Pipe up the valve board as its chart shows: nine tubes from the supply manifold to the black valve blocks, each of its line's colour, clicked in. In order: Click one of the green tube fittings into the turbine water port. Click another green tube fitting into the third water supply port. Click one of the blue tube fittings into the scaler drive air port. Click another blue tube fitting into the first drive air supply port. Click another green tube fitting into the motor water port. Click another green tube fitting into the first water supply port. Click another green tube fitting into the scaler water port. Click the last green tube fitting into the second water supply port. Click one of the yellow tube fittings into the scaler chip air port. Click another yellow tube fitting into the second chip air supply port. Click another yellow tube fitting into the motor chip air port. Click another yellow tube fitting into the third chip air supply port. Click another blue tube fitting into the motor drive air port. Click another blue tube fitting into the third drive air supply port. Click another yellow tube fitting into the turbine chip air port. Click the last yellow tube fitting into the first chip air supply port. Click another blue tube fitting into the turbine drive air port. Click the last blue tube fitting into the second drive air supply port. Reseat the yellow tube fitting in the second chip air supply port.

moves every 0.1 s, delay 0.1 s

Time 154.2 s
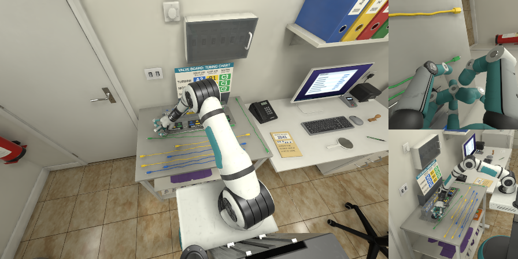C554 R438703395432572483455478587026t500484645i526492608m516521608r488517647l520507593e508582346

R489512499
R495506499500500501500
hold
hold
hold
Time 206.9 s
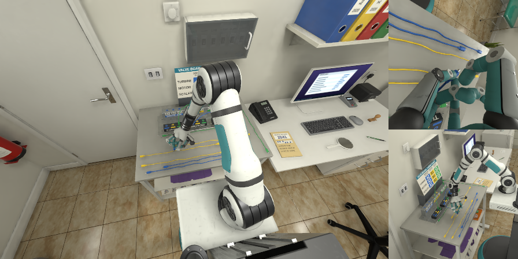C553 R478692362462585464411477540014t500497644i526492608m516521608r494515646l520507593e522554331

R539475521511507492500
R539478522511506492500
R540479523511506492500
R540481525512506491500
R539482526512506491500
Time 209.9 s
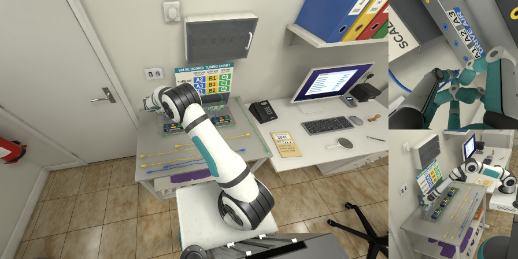C553 R448683439511571570402519496014t500497644i526492608m516521608r495515646l520507593e494575333

R498515505502500500500
R501508503
R501502500
R501498499500499500500
hold
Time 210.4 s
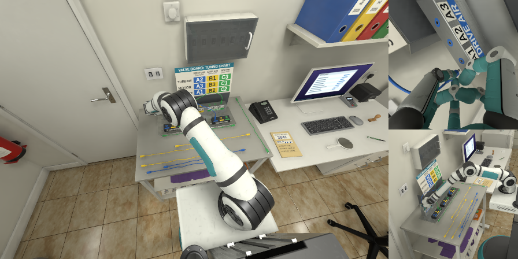C553 R446688441511569572402520495014t500497644i526492608m516521608r495515646l520507593e492582335

hold
R502499499
hold
R507501498500502501500
R513503497500503503500
R512503497
R508503498
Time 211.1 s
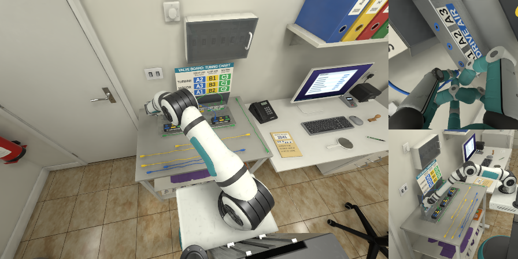C553 R449689441511569571402518498014t500497644i526492608m516521608r495515646l520507593e493581335

R503503498
R501503498
R501504499
R502504499
hold
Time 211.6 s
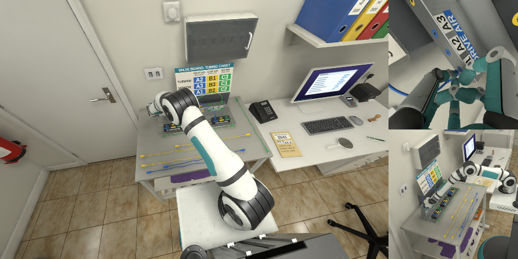C553 R450692441511569571402518498014t500497644i526492608m516521608r494515646l520507593e493582336

R501501499
hold
hold
hold
R500502499500505499500
R499504499500509499500
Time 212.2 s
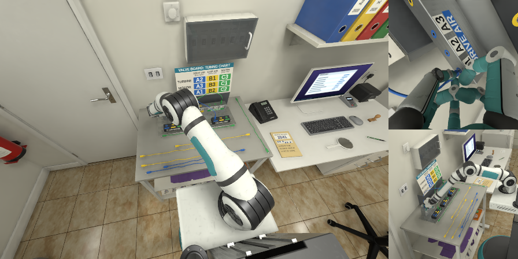C553 R450692441511569572402517498014t500497644i526492608m516521608r494515647l520507593e493582336

R498506498499510498500
R498507498499509497500
R500507498499500497500
R502507499499491498500
R505506499499487499500
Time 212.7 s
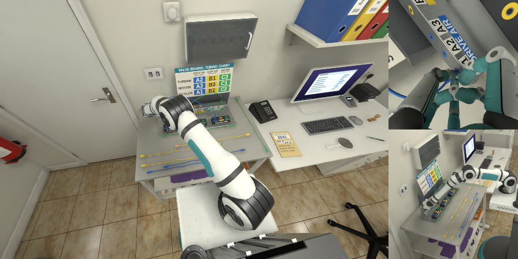C553 R449694441520568570403522507015t500496644i526492608m516521608r493514646l520507593e490588336

R505506499499486499500
R505507499499486498500t500501499
R504507499499488499500t500504496
R502507499498498499500t500506494
R501504500499508499500t500510492
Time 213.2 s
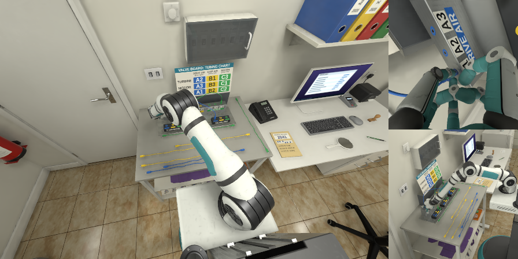C553 R449695441506568573404524486015t500493645i526492608m516521608r491510646l520507593e492583337

R500504499499513499500t500515489
R500504498499513499500t500520486
R501504498499508500500
hold
Rt500503499
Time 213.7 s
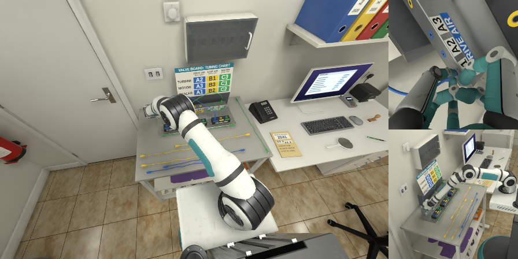C553 R449695441519568570403525502015t500494645i526492608m516521608r492511646l520507593e489588336

Rt500507497
Rt500511494
R502504499499504499500t500517489
R501504500499509499500t500519486
R501504499
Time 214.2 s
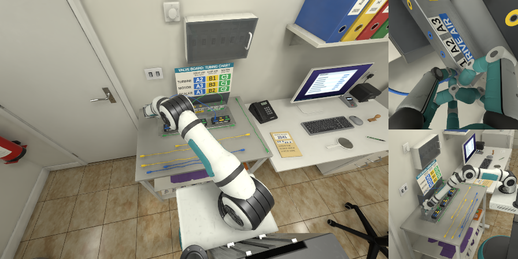C553 R448695441523568569403525507015t500494646i526492608m516521608r491510646l520507593e488592337

R503504499500496500500
R504504498500489500500
R505504498499487500500
R505504499499486500500
R504503499499486500500
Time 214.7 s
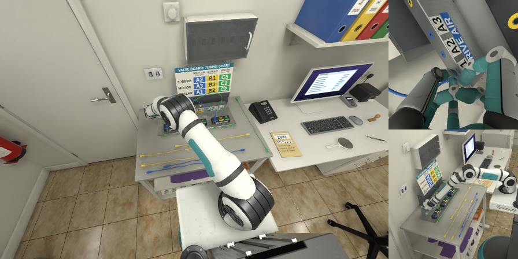C553 R449695441516568571403525498015t500495645i526492608m516521608r491511646l520507593e490587336

hold
R501502499499503500500
R500502499499511500500
R499502499500514500500
R500502499500511500500
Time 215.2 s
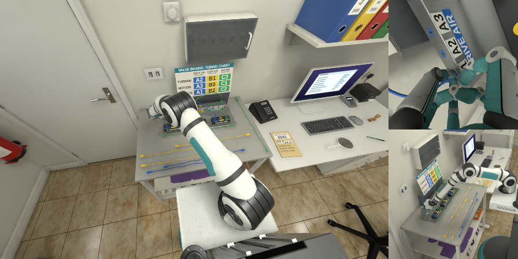C553 R449696441515569571403525496015t500495645i526492608m516521608r492512646l520507593e490588336

hold
hold
R502499498500500501500
R503497498500500503500
R503496499500500503500
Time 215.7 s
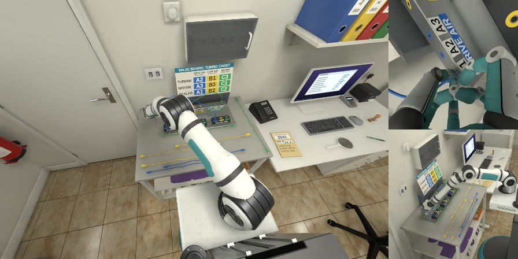C553 R449696440520568570403525503015t500495645i526492608m516521608r492512646l520507593e489589336

R503495499500500502500
hold
R501497499500500501500
hold
hold
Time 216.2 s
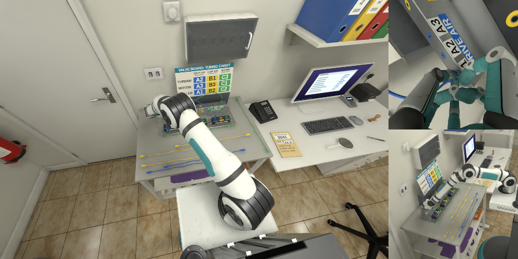C554 R449695440517569570402521503014t500496644i526492608m516521608r494514647l520507593e490587336

Rt500485502r496506500
Rt500486502r495507500
Rt500484502r495507500
Rt500487502r496504501
Rt500497501r498499500
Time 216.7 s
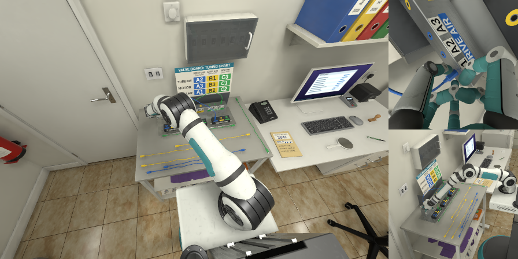C553 R449695440517569570402521503030t500480646i526492608m516521608r490520646l520507593e490587336

Rt500502500r499497500
Rt500505499r499497500
hold
Rr500498500
Rt500501500
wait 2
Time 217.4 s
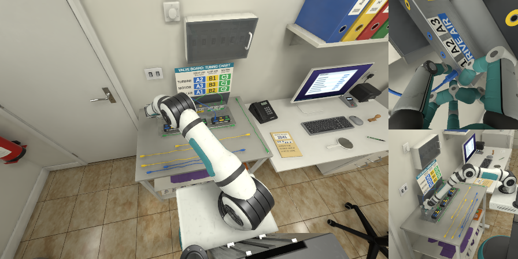C553 R449695440517569570402521503027t500483646i526492608m516521608r488517646l520507593e490587336

R502492492
R502486485498499499500
R506481480496497497500
R513480476493497495500
R524480474491498494500
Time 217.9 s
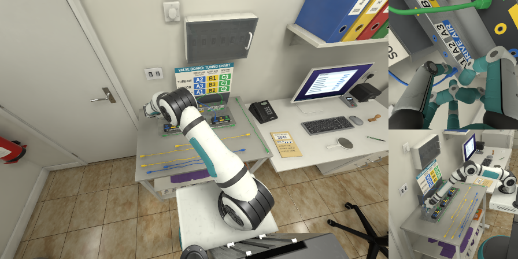C553 R452688432518572567403525498026t500483646i526492608m516521608r488516646l520507593e493576332

R533483473489498493500
R541488475487498493500
R545491478487499493500
R548494482486499494500
R549497483485499494500
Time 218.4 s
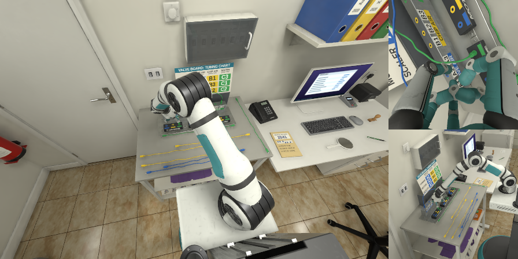C553 R471682420525582552407535489026t500483646i526492608m516521608r488516646l520507593e500563328

R550499485485499495500
R549500486486499495500
R550501488486499496500
R550502488485499497500
R550502489485499498500
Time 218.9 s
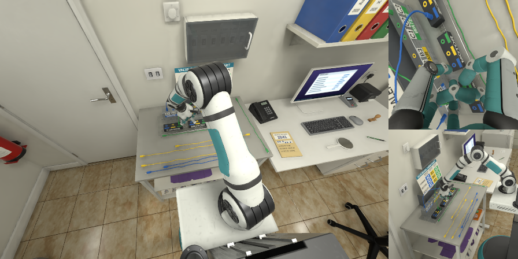C553 R501683412531591527411538475026t500483646i526492608m516521608r488516646l520507593e515555330

R550503489486498499500
R550503490486498500500
R550503490486498500500
R550504490487497501500
R550504490487497501500
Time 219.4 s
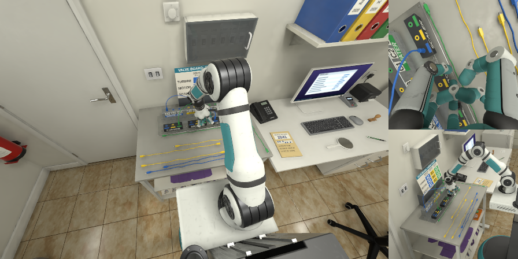C553 R528686406531595504413530461026t500483646i526492608m516521608r488516646l520507593e528555334

R550504490487497501500
R550504490488497502500
R550505490488497503500
R550505490488497503500
R550505490489497503500
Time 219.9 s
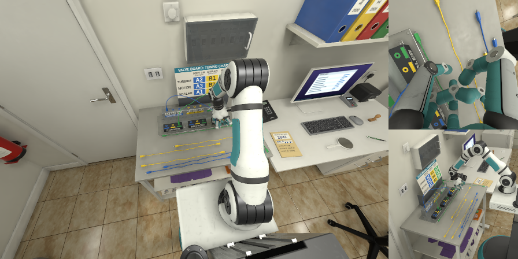C553 R555689401527595483414515451026t500483646i526492608m516521608r488516646l520507593e541558339

R549505490489497503500
R550505490490497502500
R549506489490497502500
R549506489490497502500
R549507489491497502500
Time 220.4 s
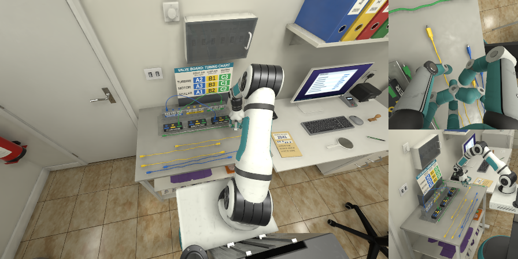C554 R582692396524591465417500444026t500483646i526492608m516521608r488516646l520507593e556566344

R548507488491498502500
R548508488492498502500
R548509488492498501500
R546510487492499500500
R542511488493499500500
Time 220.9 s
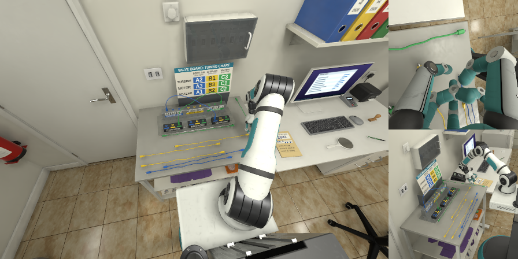C554 R606697390522586453419489442026t500483646i526492608m516521608r488516646l520507593e567574347

R538512488494499500500
R531512488495500500500
R525512489496500500500
R517512490497501500500
R509511491
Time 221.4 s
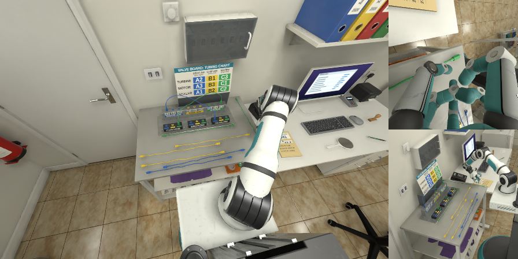C554 R625704384520580444419482444026t500483646i526492608m516521608r488516646l520507593e579588348

R504506495
R501501498500500500500
R499499499
hold
hold
hold
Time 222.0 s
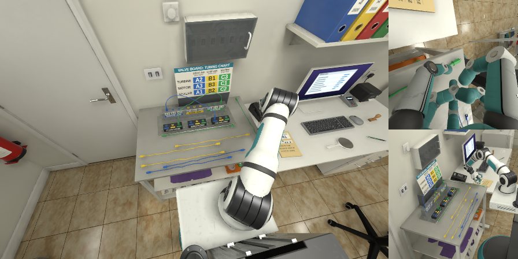C554 R626706383520580443419481445026t500483646i526492608m516521608r488516646l520507593e580590348

R498498499
hold
hold
hold
R501508491500499500500
R503516483500498500500
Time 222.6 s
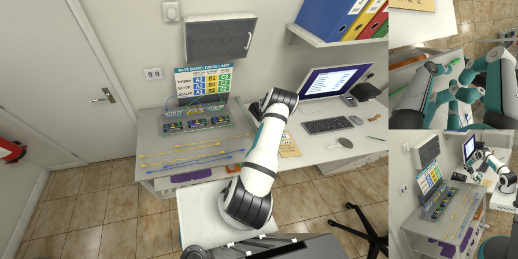C554 R626706382520580443419481444026t500483646i526492608m516521608r488516646l520507593e580589348

R504518480500497500500
R504515482500497500500
R504512486
R503510489
R502507492
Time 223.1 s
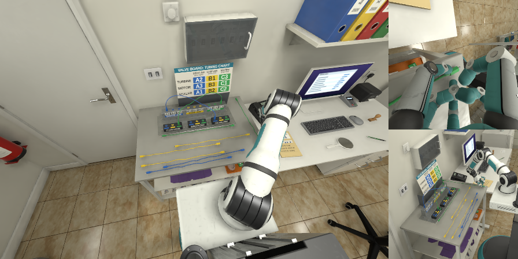C553 R629715374522580444421481442026t500483646i526492608m516521608r488516646l520507593e582590347

R501504494
hold
hold
hold
Rt500513498r507490497
Rr508489496
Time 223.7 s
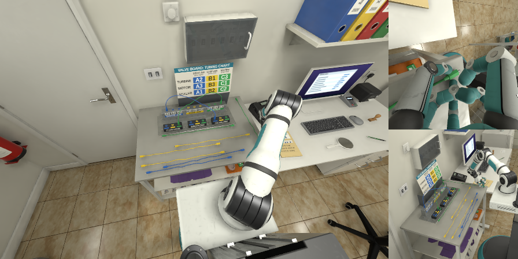C553 R629717372522580444421481442026t500483646i526492608m516521608r488516646l520507593e583591347

Rr508489495
Rt500511496r508487493
Rt500517490r508486491
Rt500523484
hold
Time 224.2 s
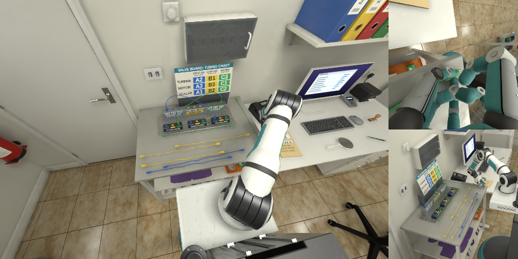C553 R629717372522580444421481442015t500494646i526492608m516521608r494512646l520507593e583591347

hold
Rt500516487
hold
hold
R500492495
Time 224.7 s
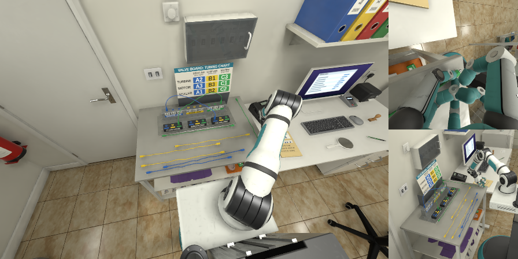C554 R629717372522580444421481442014t500498644i526492608m516521608r494515647l520507593e583591347

R501484490500502500500
R502476486501503501500
R501470484502504502500
R501462483502505502500
R501457483503506502500
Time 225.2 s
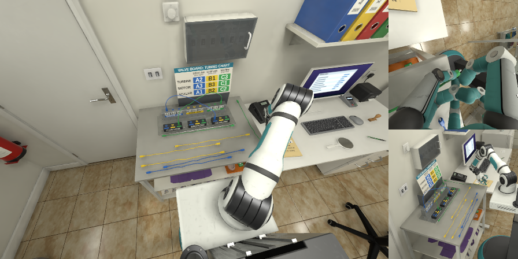C554 R630706366518581445419481445014t500498644i526492608m516521608r494515647l520507593e584581343

R500454483505508502500
R500453483505509502500
R500452483506509502500
R499452484507509502500
R499451484508510502500
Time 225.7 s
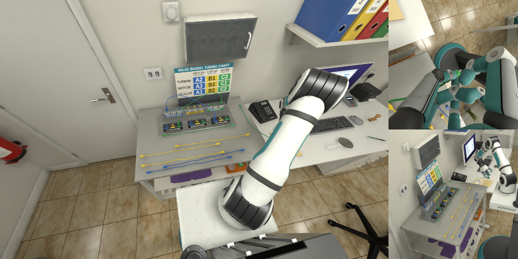C553 R630678357506588453411483457014t500498644i526492608m516521608r494515647l520507593e581555324

R500452484508511502500
R500452484508511501500
R499452483509511501500
R499453483510510500500
R499455484509509499500
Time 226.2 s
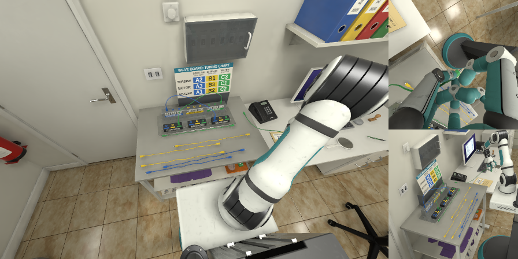C553 R630652349497595469404488473014t500498644i526492608m516521608r495516647l520507593e573539304

R498459486508508499500
R498464488507507499500
R499469490506505498500
R499476492504503498500
R499486495
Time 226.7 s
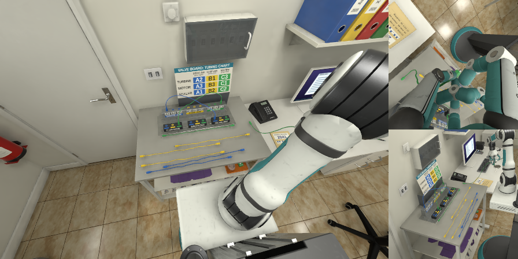C553 R629634343497598482402494483014t500498644i526492608m516521608r495516647l520507593e563532291

hold
R501500500500500500500
R500500500
hold
hold
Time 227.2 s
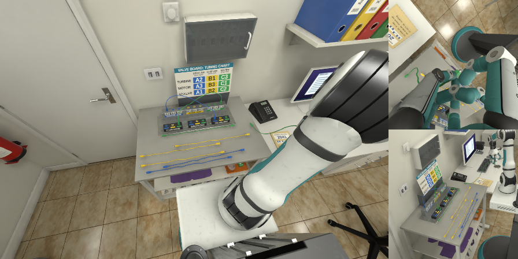C553 R629633343497598483402494484014t500498644i526492608m516521608r495516647l520507593e562532290

hold
hold
hold
hold
hold
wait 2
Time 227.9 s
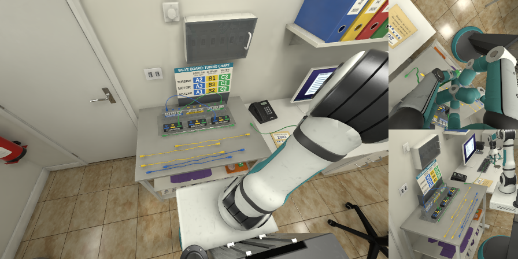C553 R629633343497598483402494484014t500498644i526492608m516521608r495516647l520507593e562532290

R492502503500499500500
R484506506500497500500
R476509509501495500500
R469511511503495500500
R463513513505495499500
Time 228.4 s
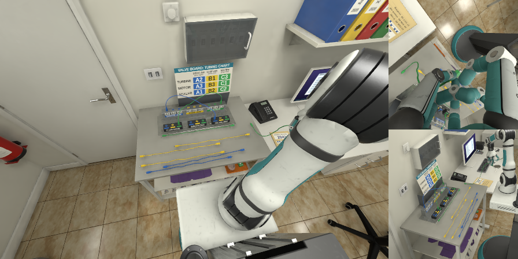C553 R621636346498599483403494478014t500498644i526492608m516521608r495516647l520507593e560531290

R458514515507494498500
R456516516508494497500
R455517516509494497500
R455517516509493497500
R456516516510493497500
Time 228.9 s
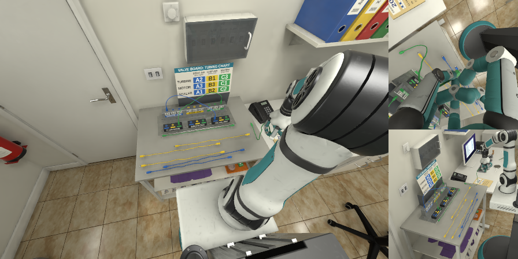C553 R598645355504600497406503467014t500498644i526492608m516521608r495516647l520507593e551529284

R456517516511493498500
R456518516511493498500
R457518516512493498500
R457518517512493499500
R458519517512493500500
